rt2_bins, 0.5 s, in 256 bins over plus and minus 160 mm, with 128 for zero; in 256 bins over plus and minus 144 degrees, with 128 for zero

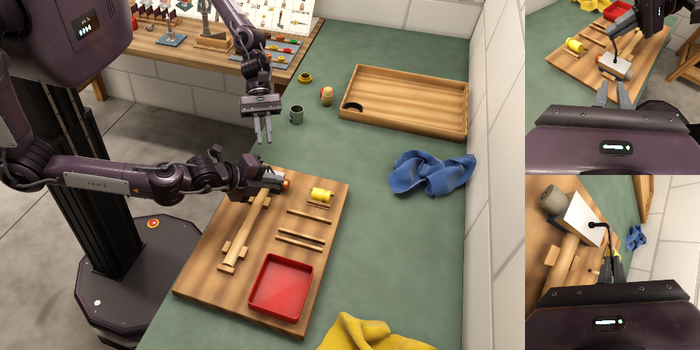R 504 37 107, 61 62 -49, 35 34 87, 4. L 421 172 109, 39 -72 -57, -88 -47 0, 16. Base. Camera 715 -612 825, -25 65 -71, 94 35 -1

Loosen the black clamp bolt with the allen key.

0 138 141 128 128 128 145 254 128 128 128 128 128 128 218 128 128 128
